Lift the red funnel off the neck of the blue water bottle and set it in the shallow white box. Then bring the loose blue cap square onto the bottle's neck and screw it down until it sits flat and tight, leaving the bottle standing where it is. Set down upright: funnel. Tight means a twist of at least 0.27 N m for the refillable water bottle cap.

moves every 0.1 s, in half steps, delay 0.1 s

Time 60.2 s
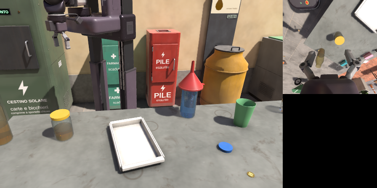C527 R423544443500600500579500439070e418496468

hold
R514500502500496500500
R539500504500492500496
R566500505500486500500
R589500509500482500497
R600500511500478500500
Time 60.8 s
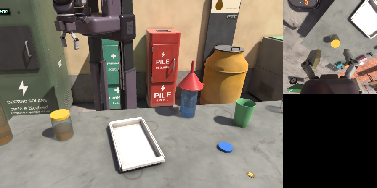C527 R436544444499600500585500447064e430496469

R604500509500476500497
R603500508501478498500
R603500511501478498497
R603500511501478498500
R604500509498476499497
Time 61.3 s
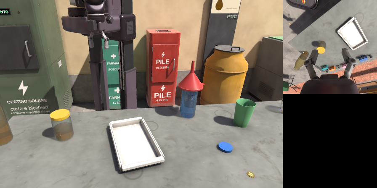C527 R462544447499600500593501464058e449496470

R604500509498476499500
R604500509501478498500
R604500509501478498500
R602500509501478498495
R602500509500478500500
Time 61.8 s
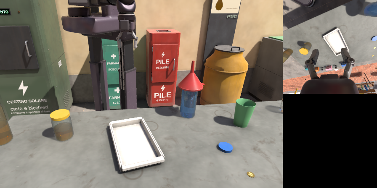C527 R494544450499600500599501487051e479496470

R604500509500478500496
R604500509501478498500
R604500509501476498500
R602500509500476497500
R602500509500478497500
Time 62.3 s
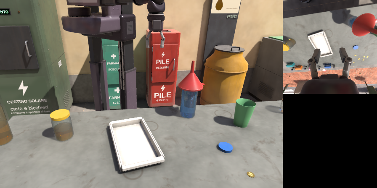C527 R520544453499600500600501507047e500496471

R603500511500478500500
R604500509500478500500
R604500509500478500500
R602500509501478498500
R584500508501480498500
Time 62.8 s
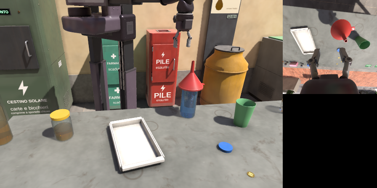C527 R552544456499600500595501530047e532496471

R560500506500486500500
R533500504500492500500
hold
R501500498
hold
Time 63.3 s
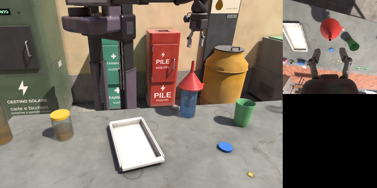C527 R561544457499600500593501537047e540496472

R498500499
R497504500
R500516500e497518500
R500534500e500532500
R500548500e499542502
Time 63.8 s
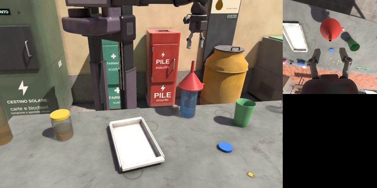C527 R561548457499600500593500537047e540499472

R500556500e497544500
R498554499e500544500
R498556499e498544499
R500556500e500544500
R500552500e500542500
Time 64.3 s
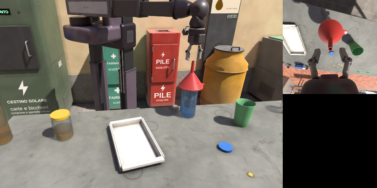C527 R561561457499600500593500537047e540512472

R500542500e500542500
R500526500e500526500
R500506500
hold
hold
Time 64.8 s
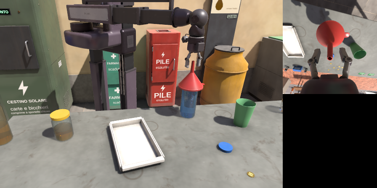C527 R561567457499600500593501537047e540518472

hold
R500500500500500500466
R500500500
hold
hold
hold
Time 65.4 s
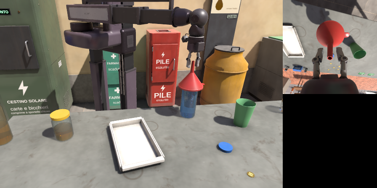C527 R561566457499600500593501537020e540518472

R500500500500500500494
hold
hold
R500496500
R500482500e500482500
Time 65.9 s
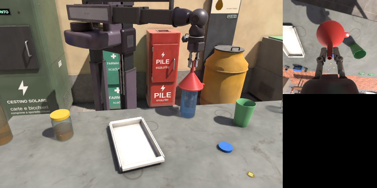C527 R561566458499600500593501537016e540518472

R500464500e500466500
R500452500e500456500
R500446500e500456500
R500446500e497456500
R498452499e497456500
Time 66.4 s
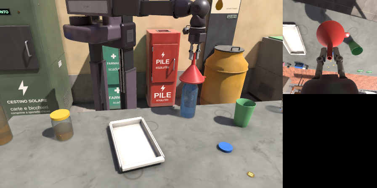C527 R561555458499600500593501537016e540506472

R498464499e497466500
hold
hold
hold
hold
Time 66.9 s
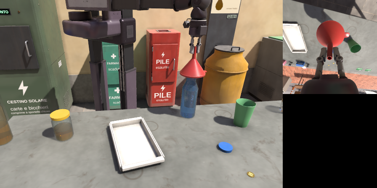C527 R561550457499600500593501537016e540502472

hold
R483500486500492500500
R463500469500482500500
R443500453501474498500
R431500442500468500500
R425500437500464500500
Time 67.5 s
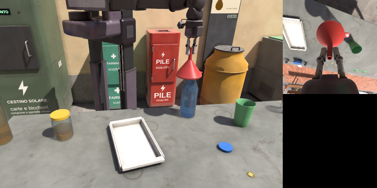C527 R552550450500600500586500551016e530502464

R425500434500462500500
R426500436500462500500
R425500437499462502500
R425500437497464500500
R425500437500464500500
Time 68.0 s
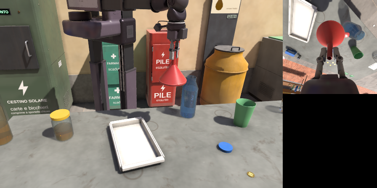C527 R531550432500600500563500578016e512502449

R426500436500462500500
R425500434499462502500
R425500437499464502500
R425500437500464500500
R425500434500462500500
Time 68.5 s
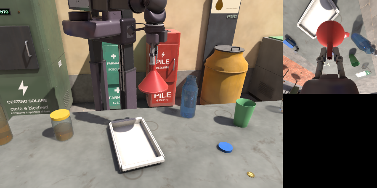C527 R511550414500600500532500595016e494502433

R429500438500464500500
R443500453500472500500
R463500469499482502500
R483500486
R495500496500498500500
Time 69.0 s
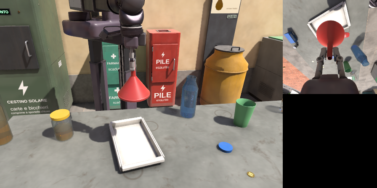C527 R496550401500600500507500600016e483502423

hold
hold
hold
hold
R500506500
R500514500e502516501
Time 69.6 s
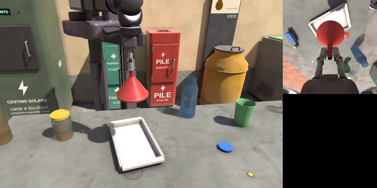C527 R496551401500600500507500600016e483502423

R500526500e502526501
R500536500e500536500
R500546500e500542500
R500552500e500544500
R500558500e500544500
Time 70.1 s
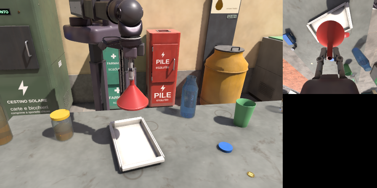C527 R496560401500600500507500600016e483509423

R500556500e500544500
R500556500e500542500
R500556500e500544500
R500556500e500544500
R498558499e500542500
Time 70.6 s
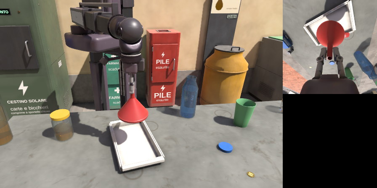C527 R496572401500600500507500600016e483522423

R498556499e500544500
R500556500e500544500
R500556500e502544501
R500556500e500542500
R500556500e500544500
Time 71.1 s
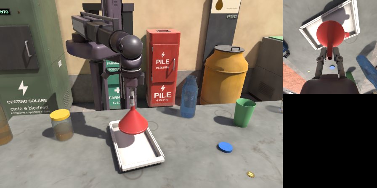C527 R496585401500600500507500600016e483534423

R500556500e500542500
R500556500e500542500
R500556500e500544500
R500554500e499542502
R500550500e499544502
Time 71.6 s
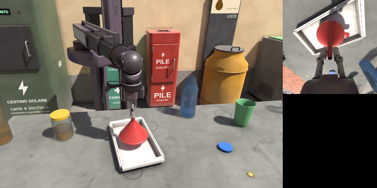C527 R496598401500600500507500600016e483549423

R500540500e499540502
R498524499e499524502
hold
hold
R500500500
hold
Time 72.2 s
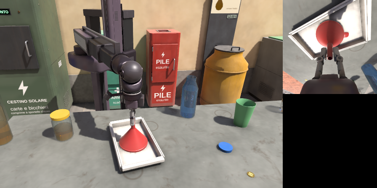C527 R496604401500600500507500600016e483555423

hold
R500500500500500500519
hold
hold
hold
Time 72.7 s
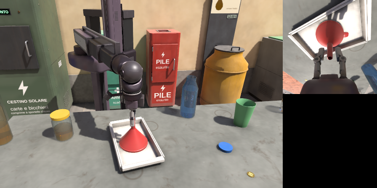C527 R496604401500600500507500600035e483555423

R503500500500498500521
R520500498500492500500
R544500498500484500530
R572500495500474500500
R595500493500466500500
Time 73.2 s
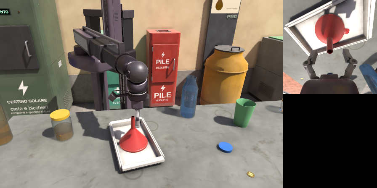C527 R502604401500600500498500600067e487555422

R603500492500462500500
R604500494500462500500
R603500492500462500500
R603498492498462499500
R603500492500464497500
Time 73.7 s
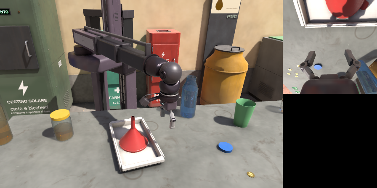C527 R534604399499600500460500592070e518555418

R602500494501464498500
R603500492500462500500
R602498494500462500500
R602498494500462500500
R603500492500464500500
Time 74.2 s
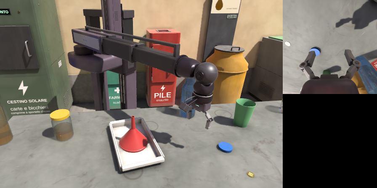C527 R559604397499600500433500574070e539555416

R603502492501464498500
R600500492501464498500
R579498496498470499500
R552498497498480499500
R525500498
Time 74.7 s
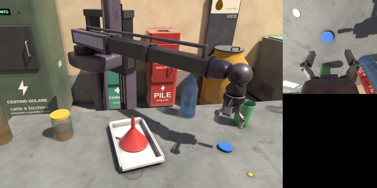C527 R585604396500600500413500548070e566555412

R507500498500498500500
hold
hold
hold
R500506500e498506499
R500520500e500520500
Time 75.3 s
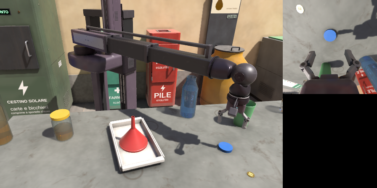C527 R586605395500600500412500548070e567556412

R500536500e500534500
R500548500e498542499
R500558500e498544499
R500556500e498544499
R500556500e498544499
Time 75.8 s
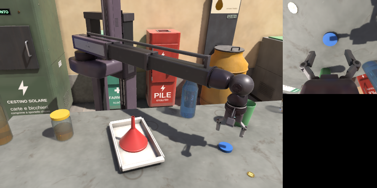C527 R586616395500600500412500548070e567567412

R500556500e498542499
R500554500e498542499
R500554500e498544499
R500546500e498542499
R498532499e498534499
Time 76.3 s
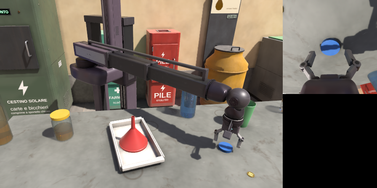C527 R586627395500600500412500548070e567577412

hold
R500500500
hold
R500500500
hold
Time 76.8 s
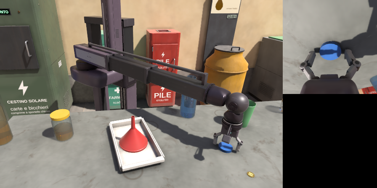C527 R586630395500600500412500548070e567581412

R500498500500500500472
R500500500
R499500502
hold
hold
hold
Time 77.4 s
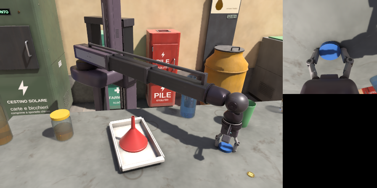C527 R586630396500600500412500548052e567581412

hold
hold
R500498500
R500492500
R500484500e500484500
R500472500e500474500
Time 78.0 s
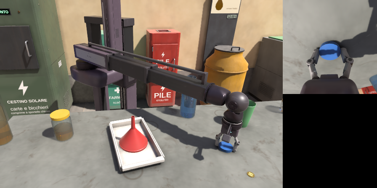C527 R586628396500600500412500548051e567580412

R500464500e498464499
R500454500e498460499
R500448500e498458499
R500442500e498456499
R500442500e498456499
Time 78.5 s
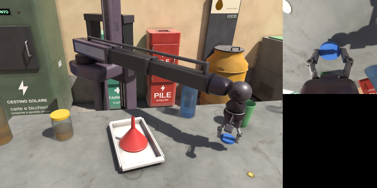C527 R586617396500600500412500548051e567568412

R500442500e498456499
R500444500e498456499
R500442500e498456499
R500442500e498456499
R498442499e498456499
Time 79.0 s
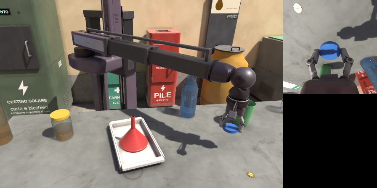C527 R586606396500600500412500548051e567558412

R498444499e498456499
R500444500e498456499
R500442500e500456500
R500444500e500456500
R500444500e498458499
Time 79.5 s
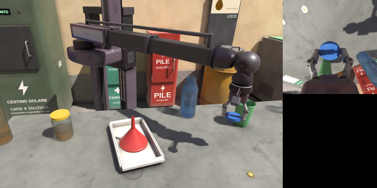C527 R586592396499600500412500548051e567543412

R500444500e498456499
R500442500e498456499
R500444500e498456499
R500444500e498458499
R500448500e498458499
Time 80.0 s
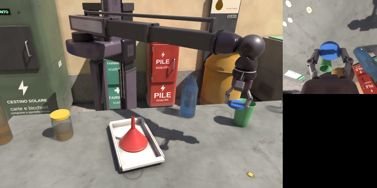C527 R586580396500600500412500548051e567531412

R500454500e498456499
R499466502e498466499
R497482500e498484499
hold
R501500498
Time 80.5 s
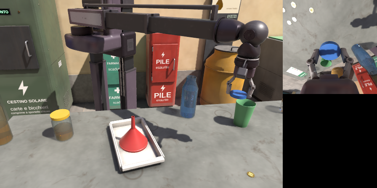C527 R586572396500600500412500548051e567524412

hold
R500500500
hold
R496500507501494498500
R488500527503482500500
R479500550504470501500
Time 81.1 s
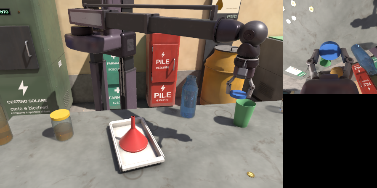C527 R586573397500600500410500544051e567524413

R471498572506464502500
R464500587506464502500
R463500591504464501500
R463498591504464501500
R463498591507464501500
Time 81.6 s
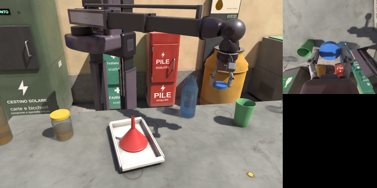C527 R576572421497600504400497509051e557524435

R463498591507464501500
R464500590507464501500
R466500591507464501500
R464498590507464498500
R466498584507464498500
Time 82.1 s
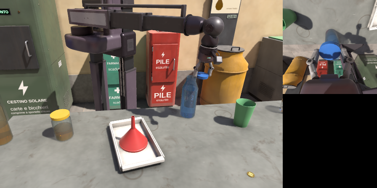C527 R567572444495599509403497478051e550524452

R473498566507464498500
R483500543506470499500
R492500519504484501500
hold
hold
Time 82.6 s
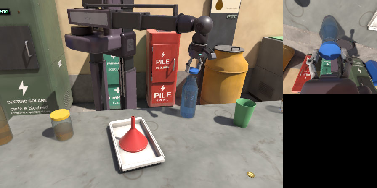C527 R562572457493599512411499454051e544524465

hold
hold
R500506500e497506500
R500520500e497520500
R500532500e497532500
R500534500e497532500
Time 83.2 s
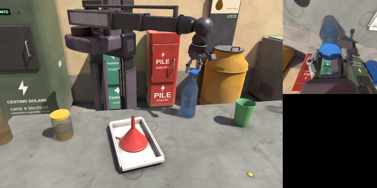C527 R562575457493599512411499454051e544528465

R498522499e497522500
hold
hold
hold
hold
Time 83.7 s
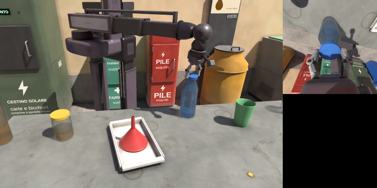C527 R561579456493599512411499454051e544531465

R499500504
R498500509498500499500
R498500506495500496500
R499502502490498494500
R499502502487498494500
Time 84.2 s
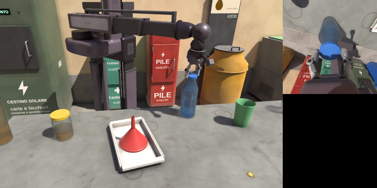C527 R561579457496600508411500454051e543530468

R499500502487500494500
R500500500490502494500
R498500499493500496500
R500498500497500497500
hold
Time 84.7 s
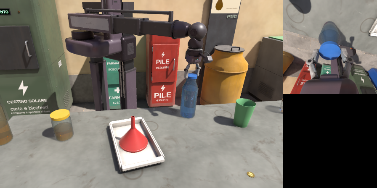C527 R561579458500600500411500454051e540530472

hold
R498500499
hold
hold
R500502500
R500508500e502508501
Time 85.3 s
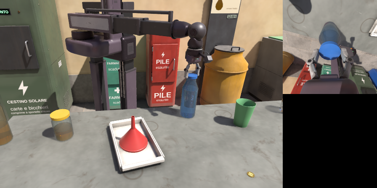C527 R561579458500600500411500454051e540530472

R500512500e500512500
hold
hold
hold
R501504498502514501500
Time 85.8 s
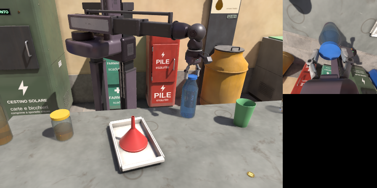C527 R561580458501600500411500454051e540532472

R501504498502532501500
R501504498499558502500
R501504498500584503500
R501504498502594501500
R501502498502596501500
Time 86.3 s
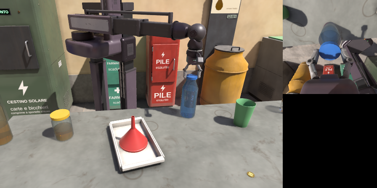C527 R561580458500600500401500511051e541532472

R501502498502598501500
R500502500500594500500
R500502500502576501500
R500502500502554501510
R500502500500530500500
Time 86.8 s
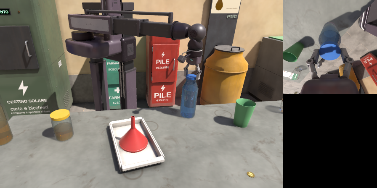C527 R561581458500600500435500576051e541532472

hold
hold
hold
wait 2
R500494500
R500484500e501486498
